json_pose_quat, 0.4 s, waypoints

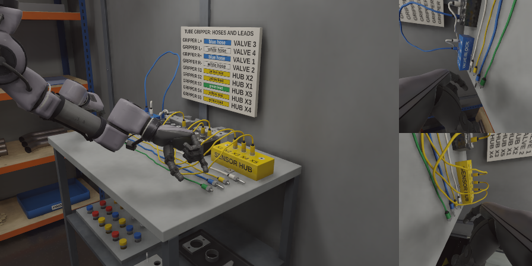R 331 -331 953, -1 -75 -66, 100 -5 3, 46, tips 15 5 123, 24 88 125, 5 44 74, -11 40 66, -27 38 59. L 335 337 953, -2 75 -66, -100 -6 -3, 47, tips 15 -4 123, 24 -88 124, 5 -44 74, -11 -40 66, -27 -38 60. Base. Camera -148 -904 1309, 62 71 -32, 76 -66 1
{"right": {"position": [0.331, -0.331, 0.953], "rotation": [0.295, 0.664, 0.624, -0.287], "gripper": 0.046, "thumb": [0.015, 0.005, 0.123], "index": [0.024, 0.088, 0.125], "middle": [0.005, 0.044, 0.074], "ring": [-0.011, 0.040, 0.066], "little": [-0.027, 0.038, 0.059]}, "left": {"position": [0.335, 0.337, 0.953], "rotation": [0.295, -0.667, 0.620, 0.289], "gripper": 0.047, "thumb": [0.015, -0.004, 0.123], "index": [0.024, -0.088, 0.124], "middle": [0.005, -0.044, 0.074], "ring": [-0.011, -0.040, 0.066], "little": [-0.027, -0.038, 0.060]}, "base": [0.000, 0.000, 0.000]}

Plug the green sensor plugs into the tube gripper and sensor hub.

{"right": {"position": [0.354, -0.323, 0.909], "rotation": [0.292, 0.663, 0.629, -0.283]}, "left": {"position": [0.357, 0.326, 0.910], "rotation": [0.292, -0.668, 0.622, 0.286], "thumb": [0.015, -0.005, 0.123], "index": [0.025, -0.088, 0.124], "ring": [-0.012, -0.040, 0.066]}}
